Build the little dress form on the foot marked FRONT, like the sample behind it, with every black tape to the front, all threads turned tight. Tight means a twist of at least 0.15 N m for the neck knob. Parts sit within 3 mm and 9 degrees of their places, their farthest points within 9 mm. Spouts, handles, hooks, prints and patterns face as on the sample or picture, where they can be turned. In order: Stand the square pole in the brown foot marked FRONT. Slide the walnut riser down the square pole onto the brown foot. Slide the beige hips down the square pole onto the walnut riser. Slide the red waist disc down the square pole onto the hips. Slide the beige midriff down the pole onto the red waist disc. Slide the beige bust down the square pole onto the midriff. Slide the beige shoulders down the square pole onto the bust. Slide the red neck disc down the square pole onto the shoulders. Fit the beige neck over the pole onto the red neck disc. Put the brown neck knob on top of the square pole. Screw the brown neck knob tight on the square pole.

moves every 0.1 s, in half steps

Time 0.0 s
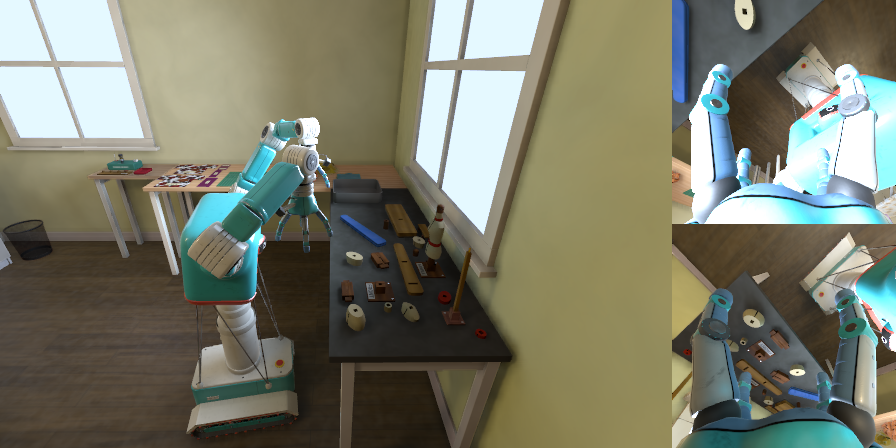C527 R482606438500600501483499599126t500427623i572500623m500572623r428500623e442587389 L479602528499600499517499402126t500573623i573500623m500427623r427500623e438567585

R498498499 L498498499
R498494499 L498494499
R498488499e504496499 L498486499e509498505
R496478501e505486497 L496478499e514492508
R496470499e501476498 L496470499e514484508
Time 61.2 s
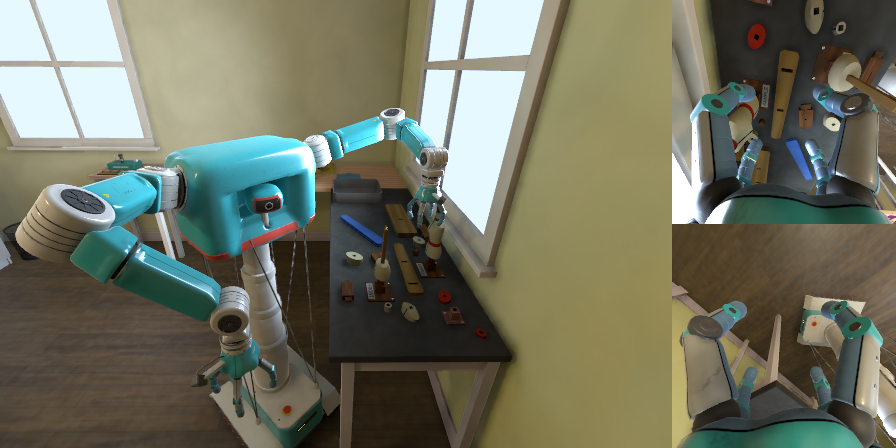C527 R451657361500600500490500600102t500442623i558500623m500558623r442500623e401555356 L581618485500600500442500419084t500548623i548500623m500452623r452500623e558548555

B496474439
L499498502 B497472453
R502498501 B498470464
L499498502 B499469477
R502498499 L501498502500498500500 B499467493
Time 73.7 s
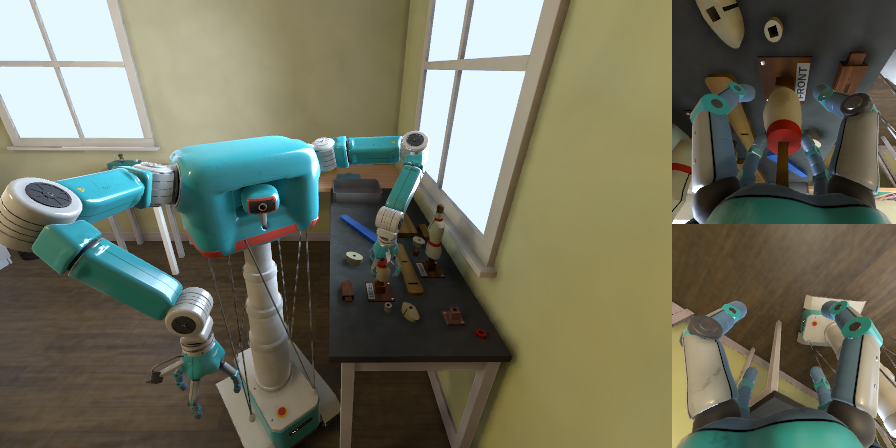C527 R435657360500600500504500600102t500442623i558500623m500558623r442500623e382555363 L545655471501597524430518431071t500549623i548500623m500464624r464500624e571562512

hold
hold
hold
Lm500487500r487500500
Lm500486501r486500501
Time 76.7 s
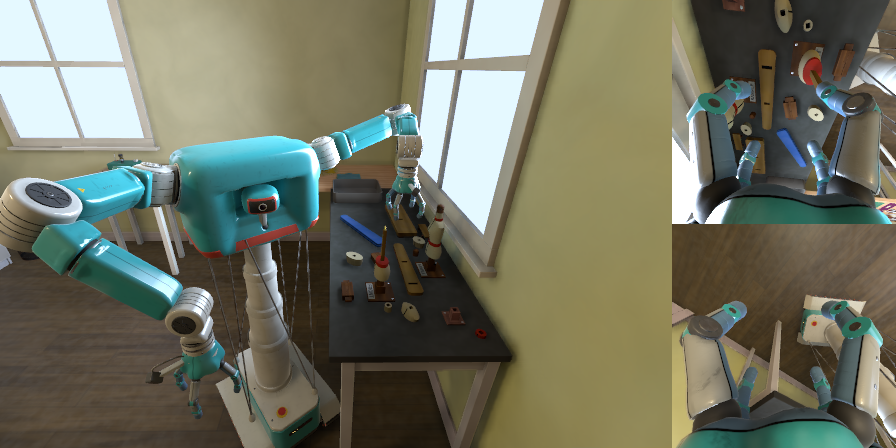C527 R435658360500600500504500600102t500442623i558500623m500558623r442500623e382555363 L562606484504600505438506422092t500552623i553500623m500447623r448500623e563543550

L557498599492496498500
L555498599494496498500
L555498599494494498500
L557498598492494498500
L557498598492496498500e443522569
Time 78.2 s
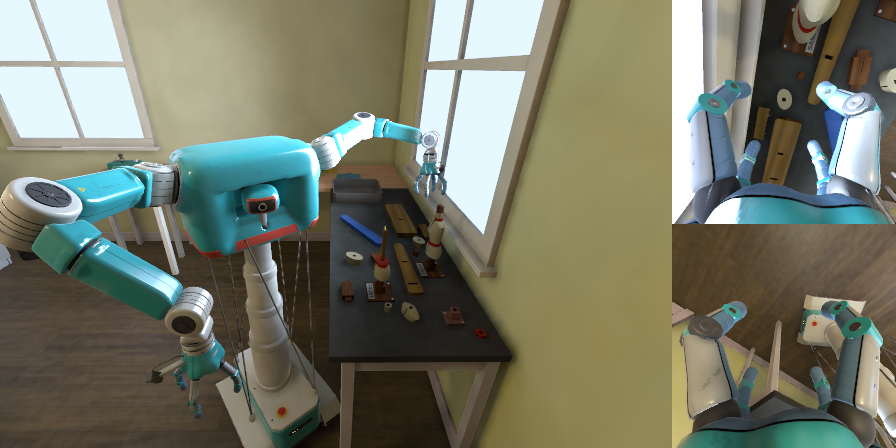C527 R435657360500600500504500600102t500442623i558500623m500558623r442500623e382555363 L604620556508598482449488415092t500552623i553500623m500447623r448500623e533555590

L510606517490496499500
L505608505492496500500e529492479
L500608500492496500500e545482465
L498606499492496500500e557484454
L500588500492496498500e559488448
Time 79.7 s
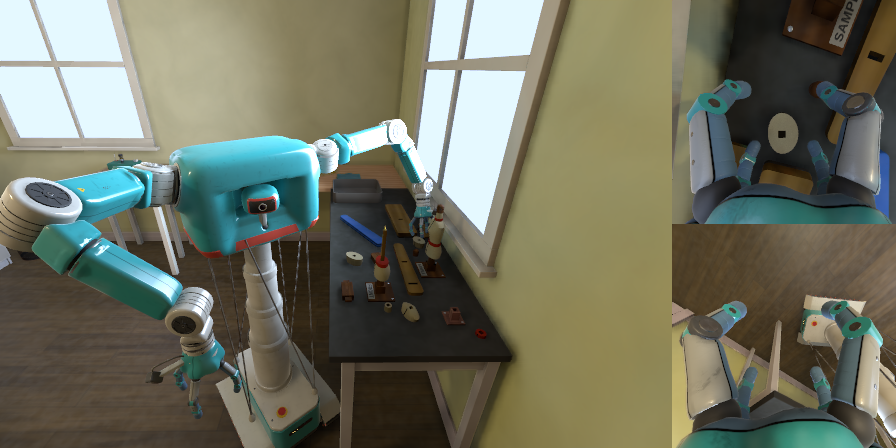C527 R435657360500600500504500600102t500442623i558500623m500558623r442500623e382555363 L605668557510595470455478414092t500552623i553500623m500447623r448500623e559558565

hold
hold
L501524502498498499500
L503550505e520546483
L501560504e518558487
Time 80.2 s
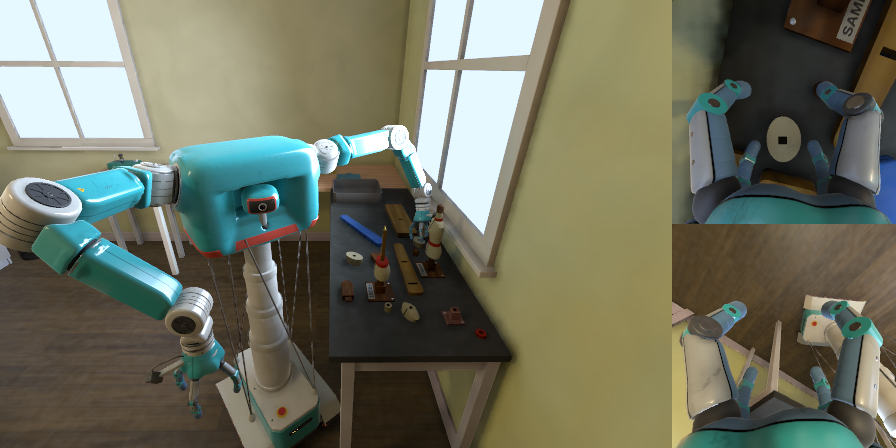C527 R435657360500600500504500600102t500442623i558500623m500558623r442500623e382555363 L606675558511595470455477413092t500552623i553500623m500447623r448500623e561562563

L499550504e511548491
L498528499e505530497
hold
hold
hold
L499498502
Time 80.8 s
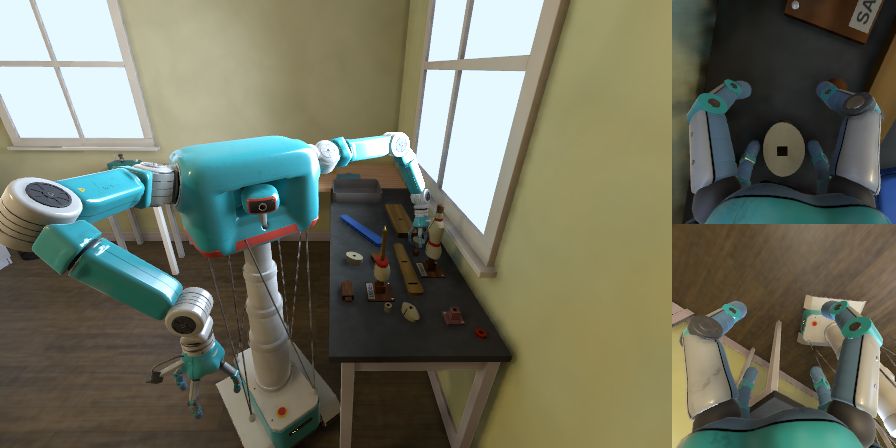C527 R435657360500600500504500600102t500442623i558500623m500558623r442500623e382555363 L606681558511595470455478413092t500552623i553500623m500447623r448500623e563569562

L499498502
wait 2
Lm500514500r514500500
hold
Lm500514500r514500500
Lm500509500r509500500
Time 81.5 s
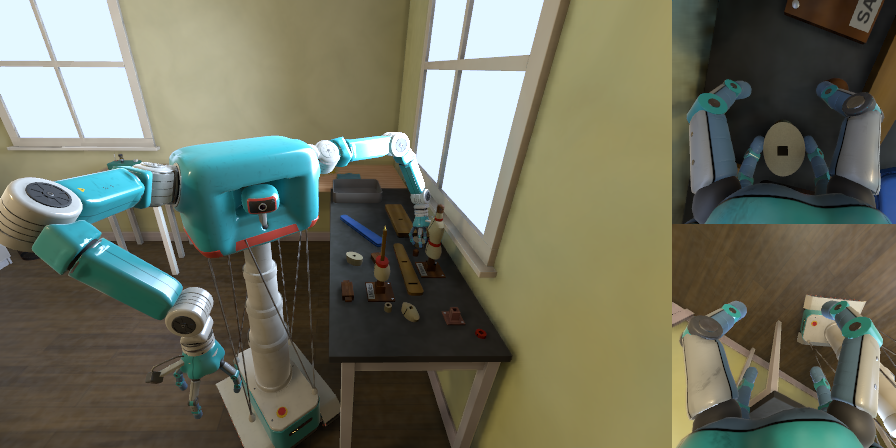C527 R435657360500600500504500600102t500442623i558500623m500558623r442500623e382555363 L606681558511595470455478413080t500552623i553500623m500459623r460500624e563569562

Lm500508499r507500499
Lm500511499r510500499
Lm500513498r514500497
Lm500514497
Lr514500497
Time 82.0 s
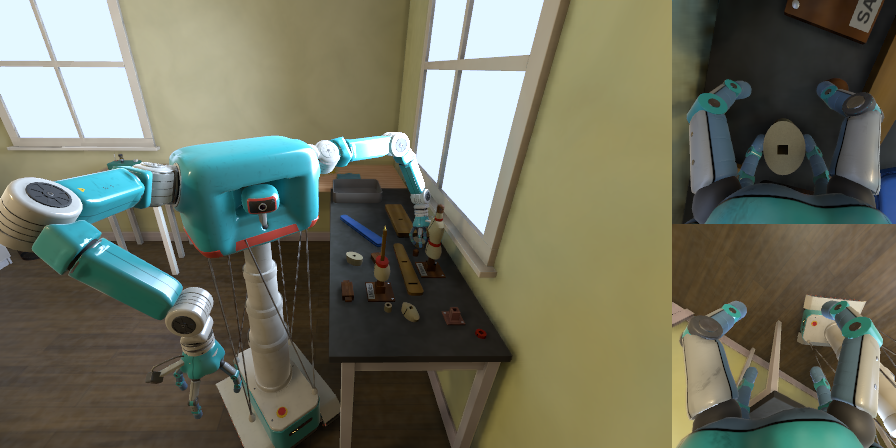C527 R435657360500600500504500600102t500442623i558500623m500558623r442500623e382555363 L606681558511595470455478413077t500552623i553500623m500462624r462500624e563569562

hold
Lm500514497
hold
L500492500
L498470501
L496440499e480452527
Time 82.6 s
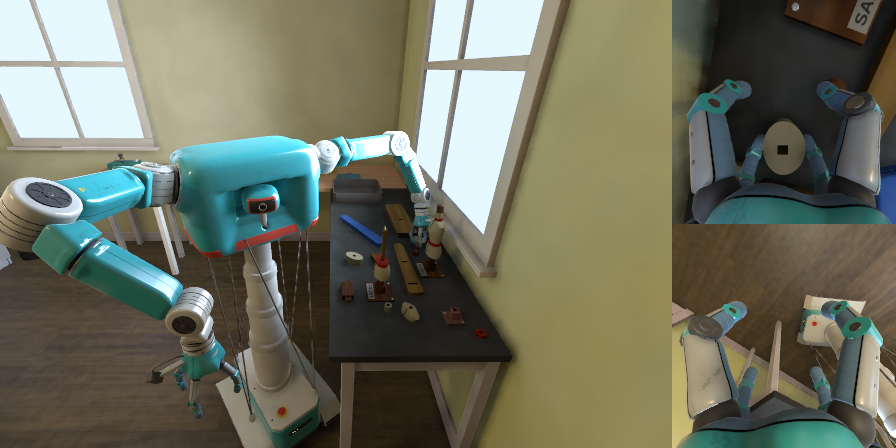C527 R435657360500600500504500600102t500442623i558500623m500558623r442500623e382555363 L605679558511595470455478413077t500552623i553500623m500462624r462500623e562567563

L493414490502504501500e466432538
L485398479502508501500
L479392471502512501500
L476392468502514501500
L476394468502514501500
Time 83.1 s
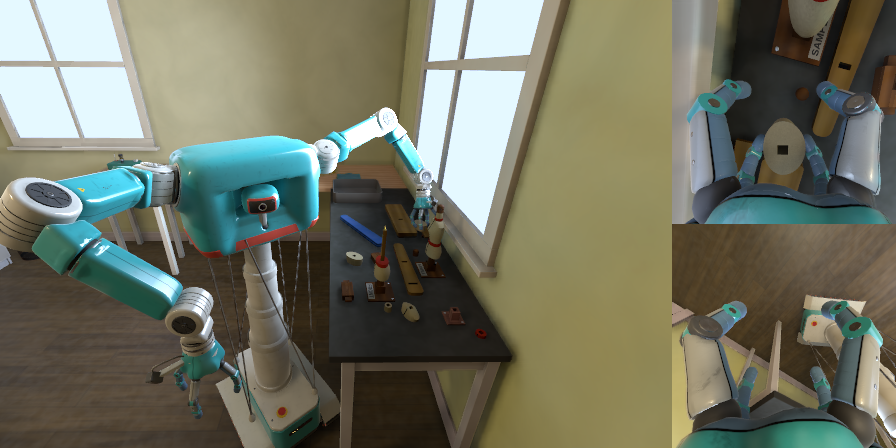C527 R435657360500600500504500600102t500442623i558500623m500558623r442500623e382555363 L602653551509595470449478417077t500552623i553500623m500462624r462500623e549548575

L476394468502514501500
L476394466504514501500
L476394466504514501500
L476394466502514501500
L476394466500514500500
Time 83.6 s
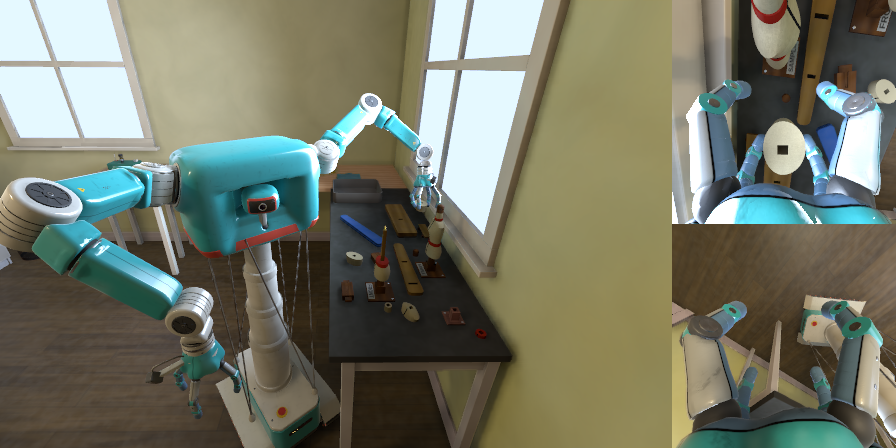C527 R435658360500600500504500600102t500442623i558500623m500558623r442500623e382555363 L595625542505596472438480424077t500552623i553500623m500462624r462500623e535537581

L477394464500512500500
L477396464500512500500e469488512
L477396464500514500500e476494510
L474396461500516500500e484494506
L468402451502516501500e494494500
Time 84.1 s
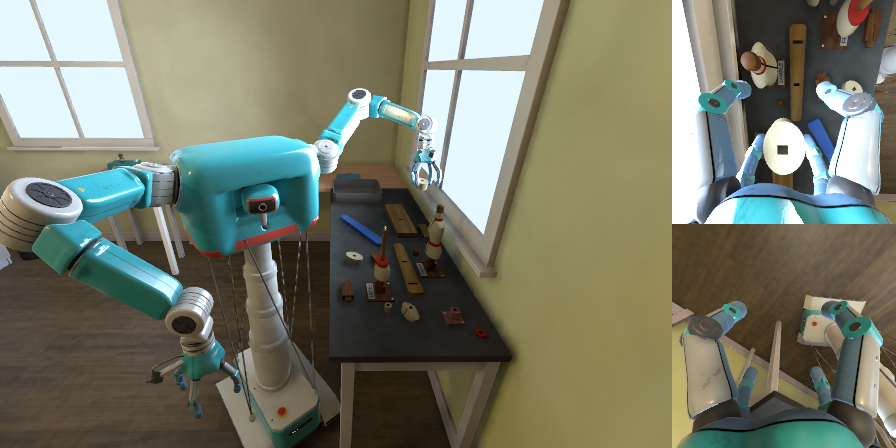C527 R435657360500600500504500600102t500442623i558500623m500558623r442500623e382555363 L589597532501596472429481432077t500552623i553500623m500462624r462500623e527533584

L463414441502516501500
L454436427500516500500
L447458416499516502500
L442482411499516502500
L441502408500516500500
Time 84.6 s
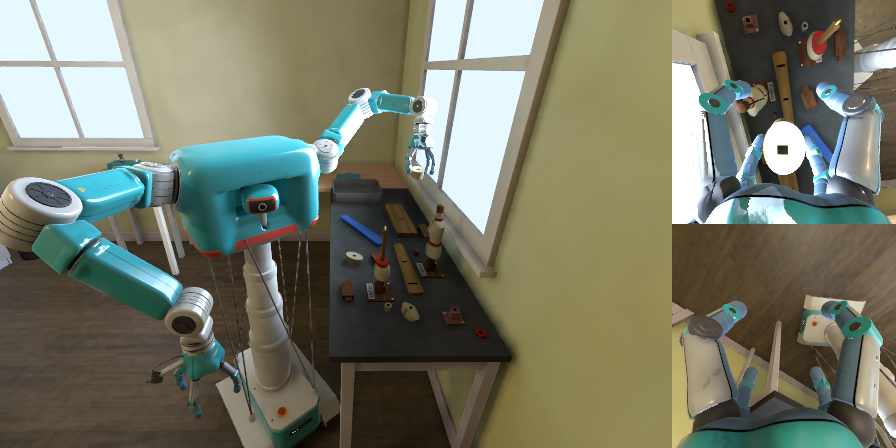C527 R435657360500600500504500600102t500442623i558500623m500558623r442500623e382555363 L576582512497596473420482443077t500552623i553500623m500462624r462500623e531533581

L442514406500514500500
L442518406500514500500
L442518406498514499500
L441520408498514501500
L441520408498514501500
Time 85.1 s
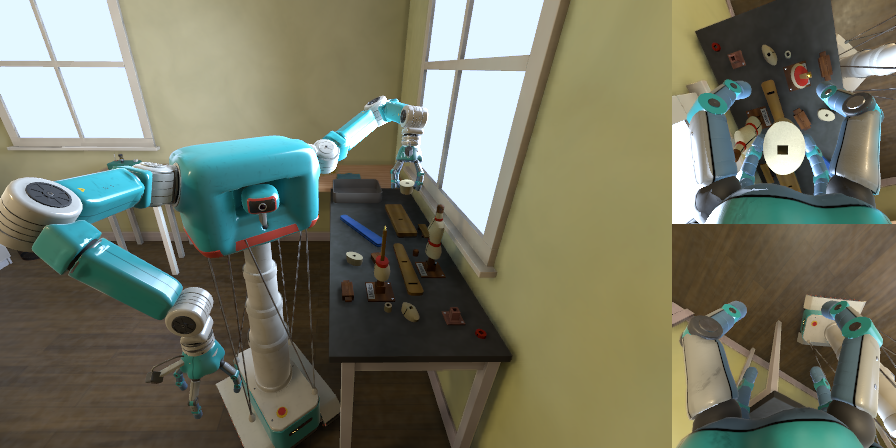C527 R435657360500600500504500600102t500442623i558500623m500558623r442500623e382555363 L560588486493596474413482455077t500552623i553500623m500462624r462500623e549540571

L442520406498512499500
L442518406498512499500
L440518406500514500500
L440518406500514500500
L439520408498514501500
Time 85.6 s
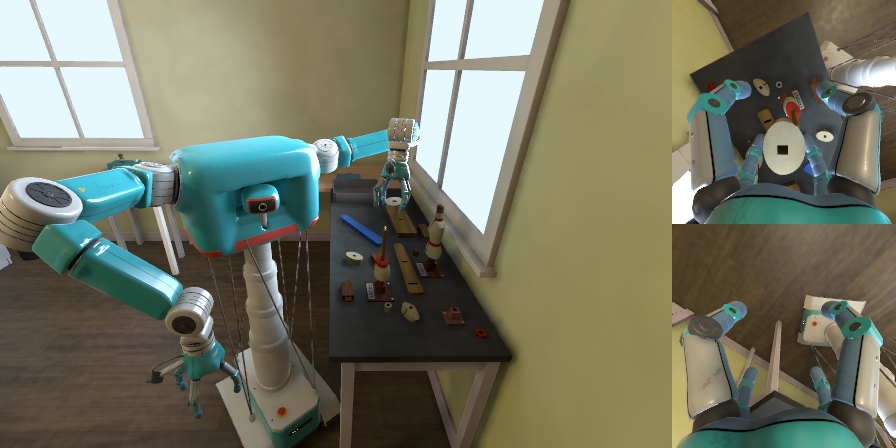C527 R435657360500600500504500600102t500442623i558500623m500558623r442500623e382555363 L544593461490596475408482466077t500552623i553500623m500462624r462500623e569559542

L439520408498514501500
L439520408498514499500
L439520408498514499500
L440518412498512501500
L450514427498510501500
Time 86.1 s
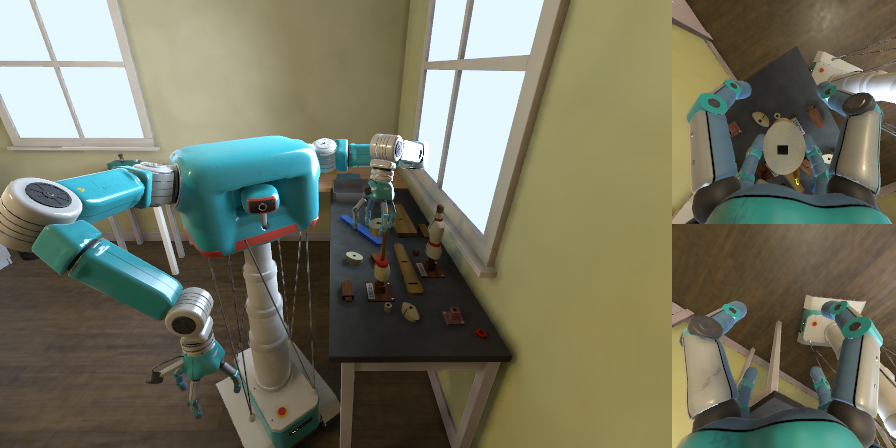C527 R435658360500600500504500600102t500442623i558500623m500558623r442500623e382555363 L528600436486596475404481478077t500552623i553500623m500462624r462500623e571568509

L462510445498508499500
L479504471
L492500491500502500500
L499498502
hold
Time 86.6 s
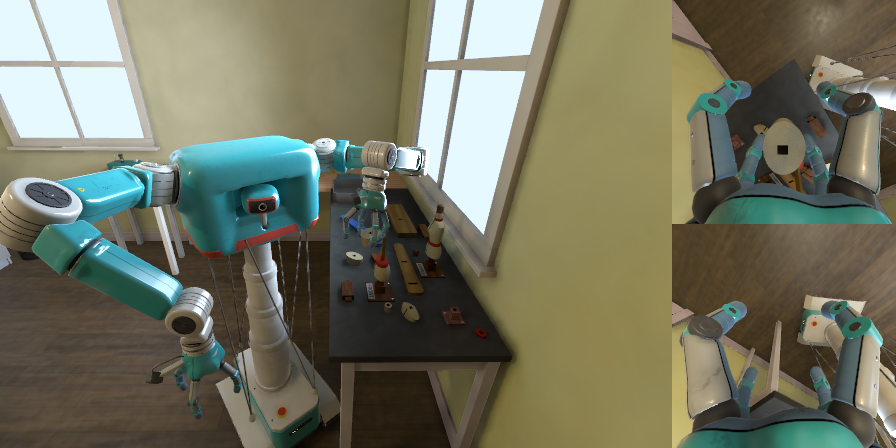C527 R435658360500600500504500600102t500442623i558500623m500558623r442500623e382555363 L523601428485596476404481482077t500552623i553500623m500462624r462500623e568569500

hold
hold
B500500503
B501500511
B501500523
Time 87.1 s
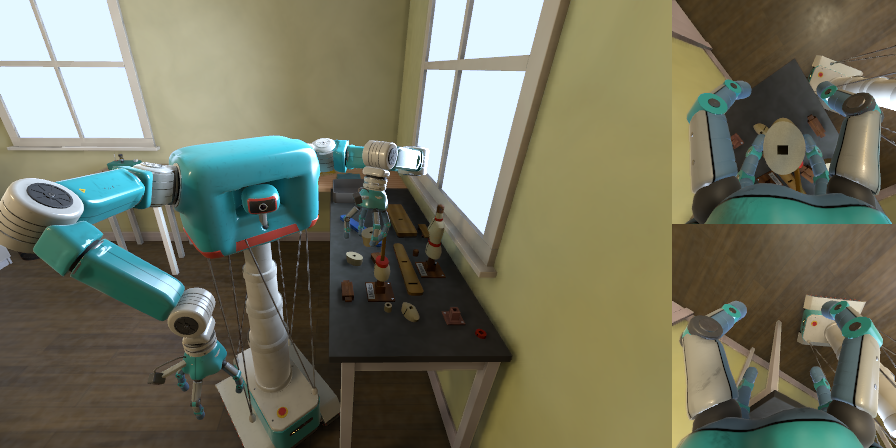C527 R437658360500600500502500600102t500442623i558500623m500558623r442500623e383555363 L524601429486596475404480480077t500552623i553500623m500462624r462500623e568569501

B501501536
R501496502 B502502547
L501498504 B503503555
B503505563
R502498501 B504506569
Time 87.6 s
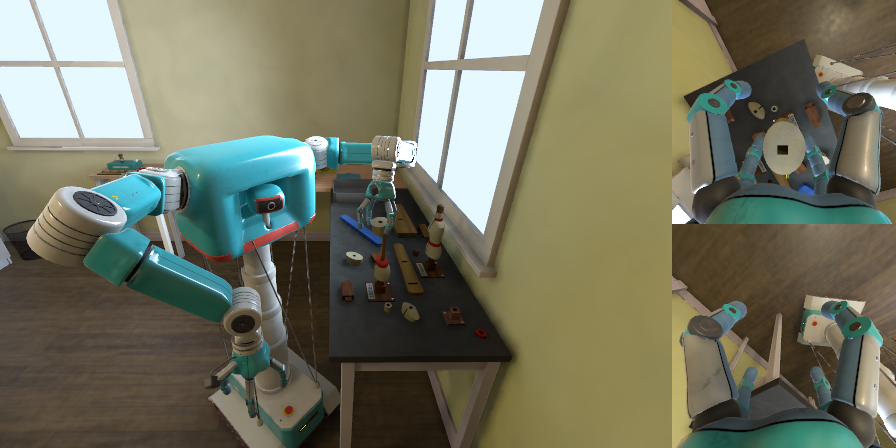C527 R463657361500600500482500598102t500442623i558500623m500558623r442500623e406555354 L534601447491596473410480461077t500552623i553500623m500462624r462500623e563569524

B504509572
R502498501 B504512570
B504514569
B504517567
B503519563
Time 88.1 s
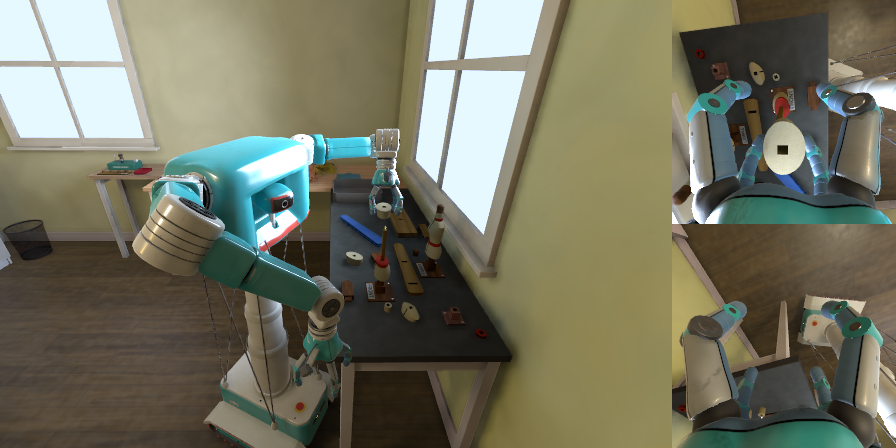C527 R500657371500600500454500589102t500442623i558500623m500558623r442500623e447555347 L542601474499596471425480437077t500552623i553500623m500462624r462500623e549569556

B503522557
B502525550
B501527539
R498498499 B500529526
B499531521
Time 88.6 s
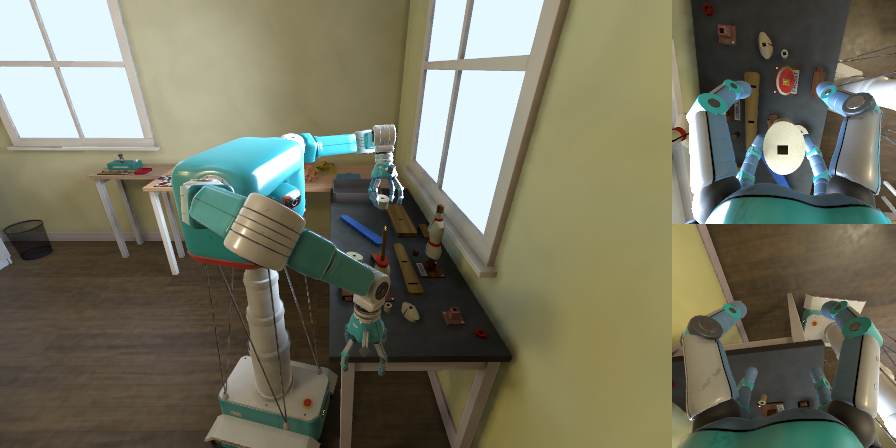C527 R522658382500600500439500579102t500442623i558500623m500558623r442500623e477555350 L545601491504596472438480424077t500552623i553500623m500462624r462500623e534569574

R496496501 B498532510
hold
hold
L498496499
hold
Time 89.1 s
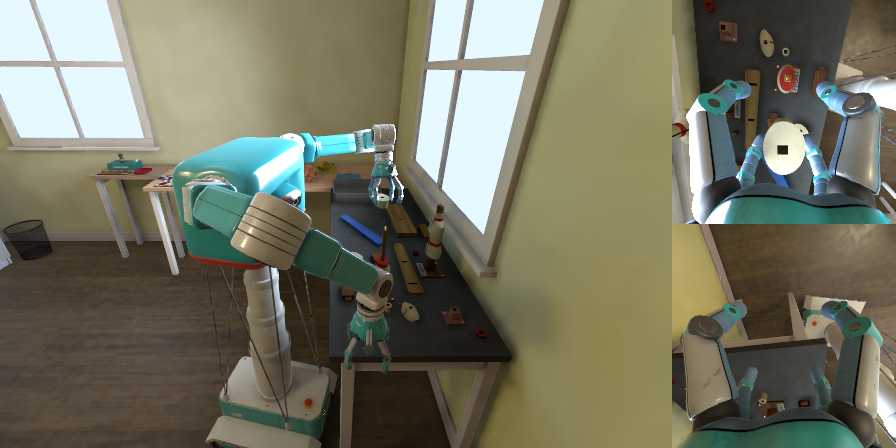C527 R523657383500600500438500579102t500442623i558500623m500558623r442500623e480555350 L545601492505596472438480424077t500552623i553500623m500462624r462500623e533569576

R498498499
hold
hold
hold
hold
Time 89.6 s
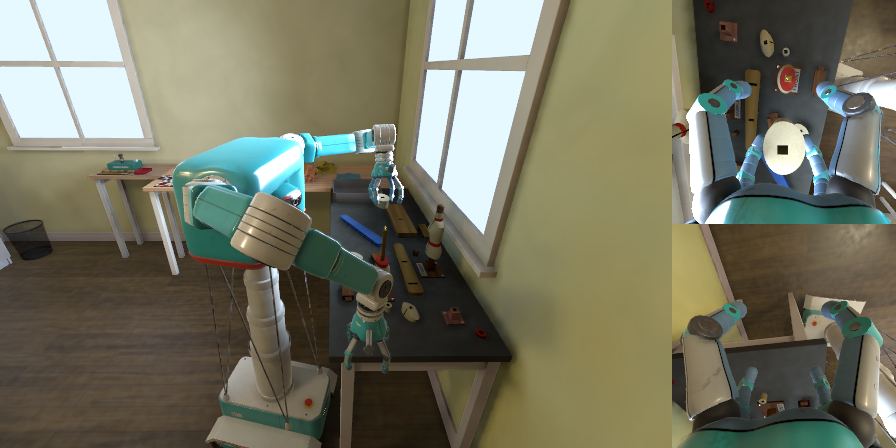C527 R523657383500600500438500579102t500442623i558500623m500558623r442500623e480555350 L545601492505596472438480424077t500552623i553500623m500462624r462500623e533569575

L499508475500506500500 B500500500
L498518449498514499500
L499522437498516499500
R503498505500498500500 L496516457499512498500
R499492510 L490506483
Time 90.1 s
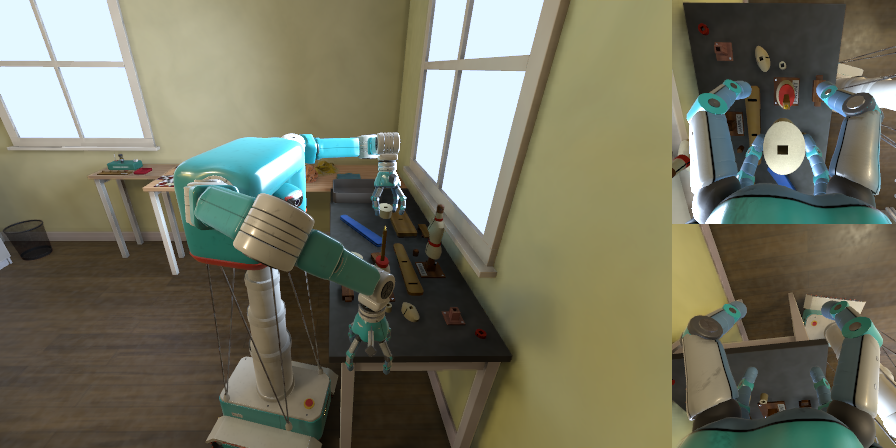C527 R523658382500600500438500578102t500442623i558500623m500558623r442500623e480555350 L546606481502596471431480430077t500552623i553500623m500462624r462500623e537572566

R499496504 L496500493500502500500
R499498496500502500500 L502498494500502500500
R497498497
L496496499
R494496500
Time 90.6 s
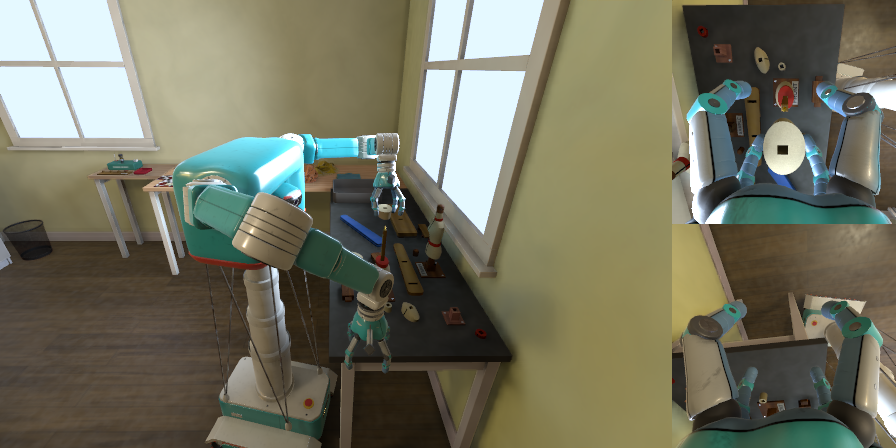C527 R523657383500600500438500578102t500442623i558500623m500558623r442500623e480555350 L545606480502595470430480431077t500552623i553500623m500462624r462500623e536573565

hold
hold
R498498499 L500498500
hold
L497498495
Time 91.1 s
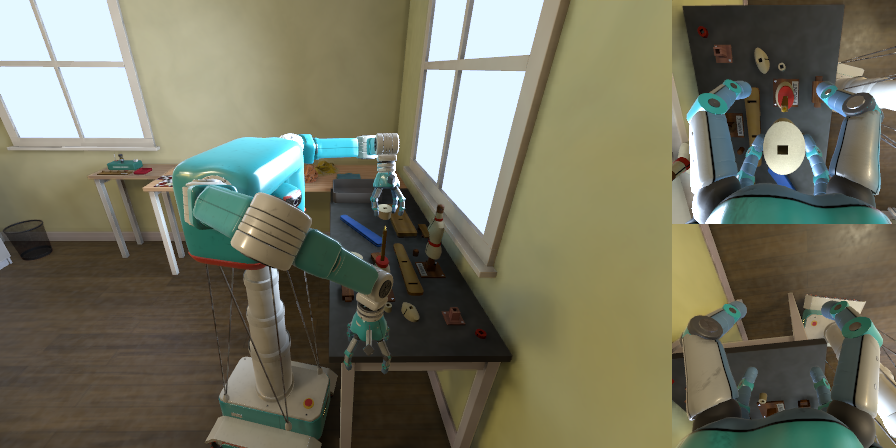C527 R522657383500600500438500578102t500442623i558500623m500558623r442500623e480555350 L545606480502595470430480431077t500552623i553500623m500462624r462500623e536573565

L497504474
L499510454502500501500
L498516456
L498522472
L499524489
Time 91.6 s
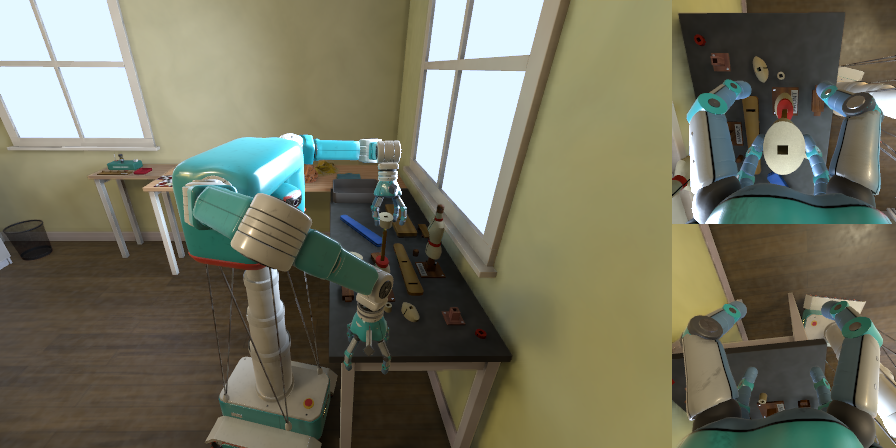C527 R523657382500600500438500578102t500442623i558500623m500558623r442500623e480555350 L545611471502596471430481431077t500552623i553500623m500462624r462500623e538574557

L499522498
L498520501
L498518501
L499518502
L498518501
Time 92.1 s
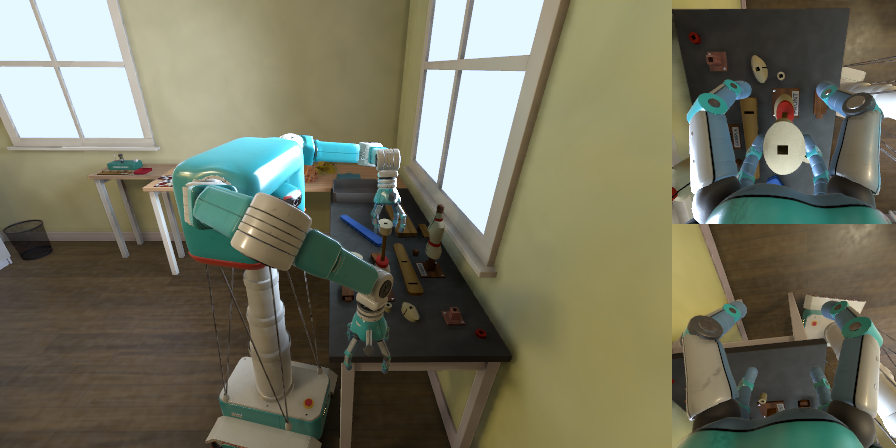C527 R523657383500600500438500578102t500442623i558500623m500558623r442500623e480555350 L545616471502596471430481431077t500552623i553500623m500462624r462500623e538578557

L498510499
hold
hold
hold
hold
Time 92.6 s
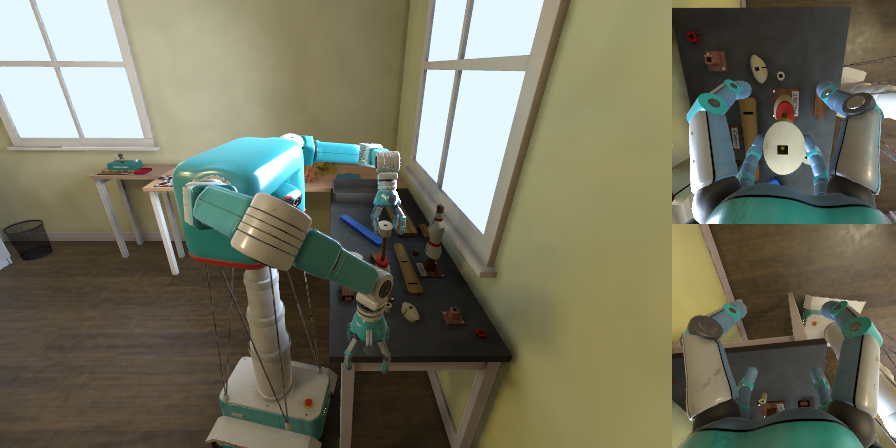C527 R523657382500600500438500578102t500442623i558500623m500558623r442500623e480555350 L545618471502596471430481431077t500552623i553500623m500462624r462500623e538579557

L496506499504500499500
L495514496511500499500
L497512495521498500500
L497506495529498502500
L497504495533500501500
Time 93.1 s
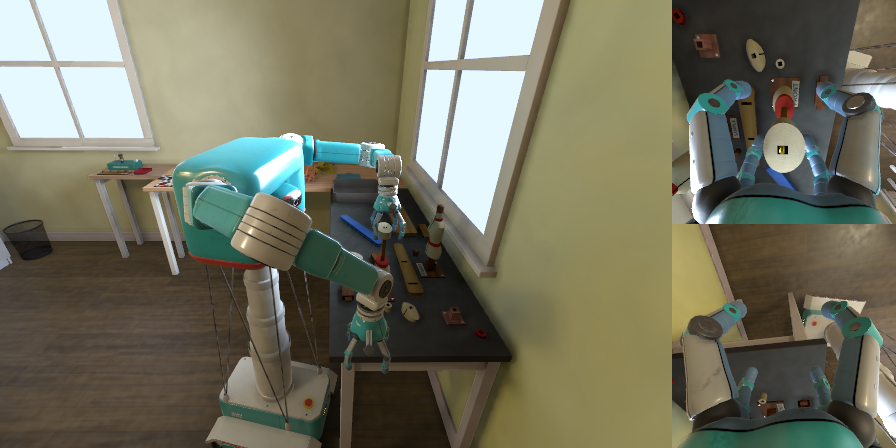C527 R523657382500600500438500578102t500442623i558500623m500558623r442500623e480555350 L545621470502599485431490428077t500552623i553500623m500462624r462500623e539577550

L497504495534500499500
L497504495534500499500
L498502493533500501500
L498502493533500501500e493474436
L497502495529500500500e492468441
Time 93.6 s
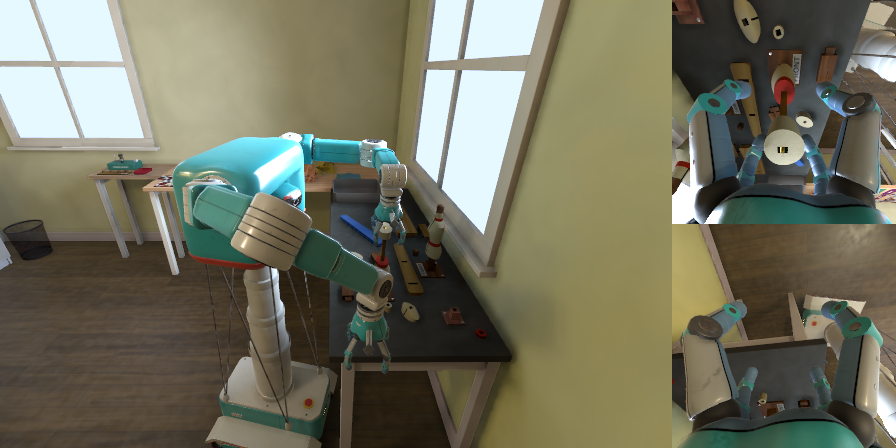C527 R523657382500600500438500578102t500442623i558500623m500558623r442500623e480555350 L545623469501598518431514429077t500552623i553500623m500462624r462500623e538571533

L498498499513500499500
L498496501494500498500
R499498502
L499496502496500501500
L498498499
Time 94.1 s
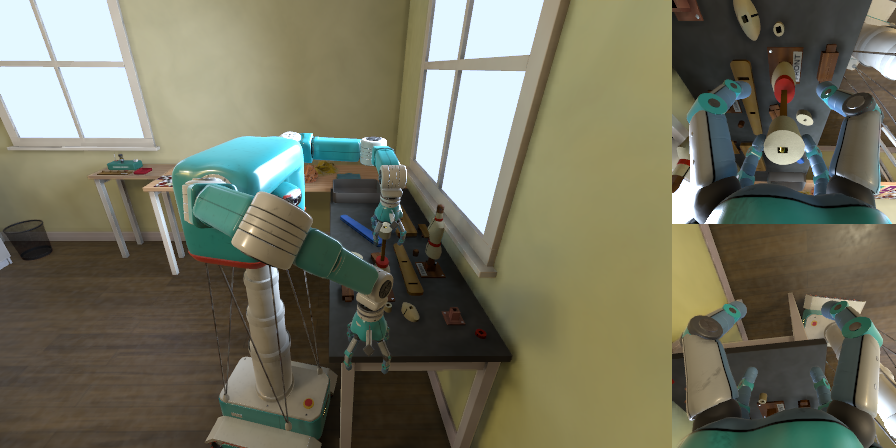C527 R523658382500600500438500579102t500442623i558500623m500558623r442500623e480555350 L545623469501598518430513429077t500552623i553500623m500462623r462500623e538569531

hold
hold
hold
L497522503492500498500
L496546505487500496500
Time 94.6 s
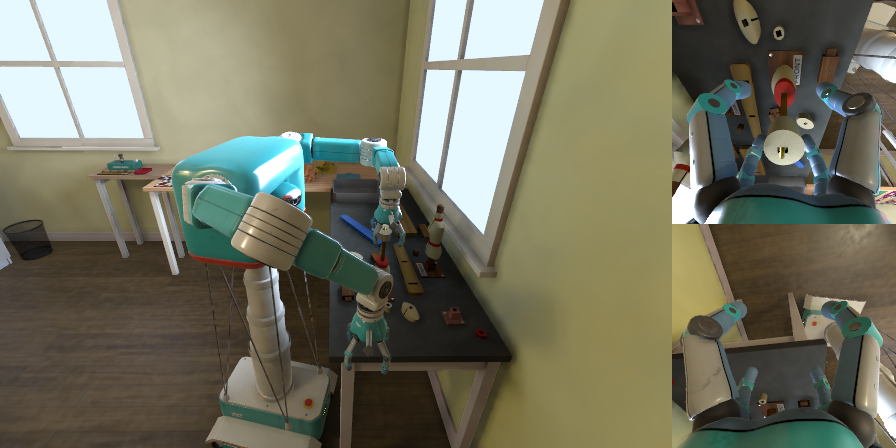C527 R522658382500600500438500579102t500442623i558500623m500558623r442500623e480555350 L545626469502599514431511429077t500552623i553500623m500462623r462500623e538570533

L496566505
L499576502496500499500
L498576499
L498568499
L498550501
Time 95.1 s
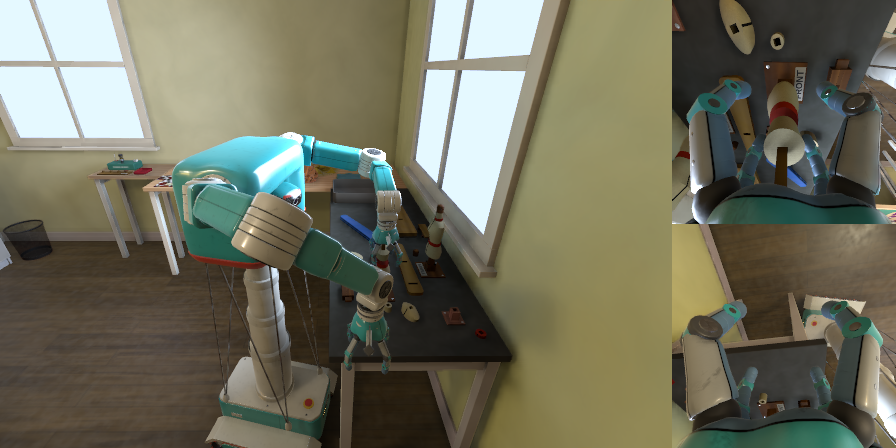C527 R523658382500600500438500579102t500442623i558500623m500558623r442500623e480555350 L545646470502599511431510429077t500552623i553500623m500462623r462500623e538581535

L498532501
L498514499
hold
hold
hold
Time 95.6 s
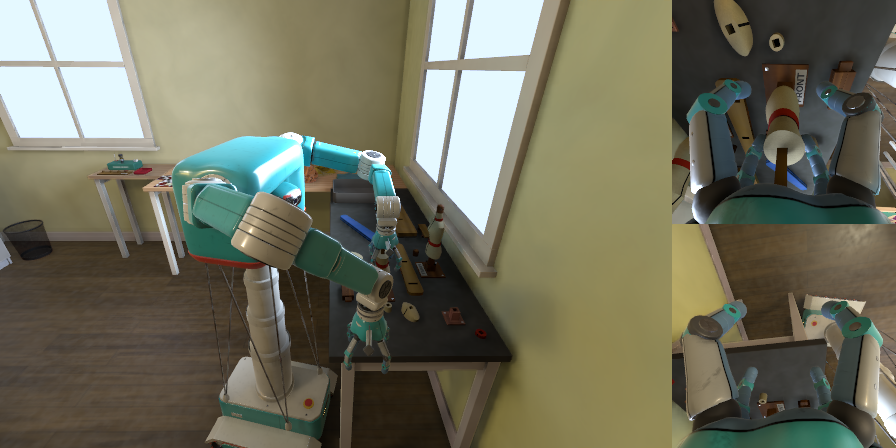C527 R523657382500600500438500579102t500442623i558500623m500558623r442500623e480554350 L545648470503599511431510429077t500552623i553500623m500462623r463500623e537583534

hold
Lm500486500r486500500
hold
Lm500486500r486500500
Lm500486499r487500499
